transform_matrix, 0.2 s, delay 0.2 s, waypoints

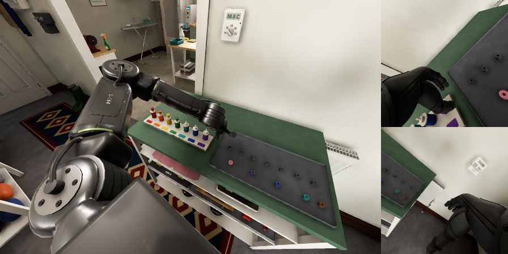R 376 -428 283, 0 0 -100, 100 0 0, 81, tips 13 -10 103, 18 89 104, 3 90 105, -11 90 102, -24 88 86. L 495 178 118, 0 1 -100, -100 -9 0, 32, tips 13 -17 105, 20 -62 106, 5 -62 105, -8 -34 55, -18 -33 50. Base. Head 38 46. Camera 116 49 559, 55 43 -72, 61 -79 0
right matrix: 0.000 1.000 -0.003 0.376 1.000 0.000 0.001 -0.428 0.001 -0.003 -1.000 0.283; gripper: 0.081; thumb: 0.013 -0.010 0.103; index: 0.018 0.089 0.104; middle: 0.003 0.090 0.105; ring: -0.011 0.090 0.102; little: -0.024 0.088 0.086
left matrix: 0.086 -0.996 -0.001 0.495 -0.996 -0.086 0.008 0.178 -0.008 0.000 -1.000 0.118; gripper: 0.032; thumb: 0.013 -0.017 0.105; index: 0.020 -0.062 0.106; middle: 0.005 -0.062 0.105; ring: -0.008 -0.034 0.055; little: -0.018 -0.033 0.050
base: 0.000 0.000 0.000
head: 0.660 0.800

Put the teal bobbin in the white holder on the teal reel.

right matrix: -0.001 1.000 -0.001 0.376 1.000 0.001 0.001 -0.428 0.001 -0.001 -1.000 0.283
left matrix: 0.066 -0.998 -0.001 0.498 -0.998 -0.066 0.003 0.063 -0.003 0.000 -1.000 0.118; gripper: 0.033; thumb: 0.013 -0.016 0.105; middle: 0.005 -0.062 0.106; little: -0.017 -0.033 0.049
base: 0.000 0.001 0.000
head: 0.658 0.800
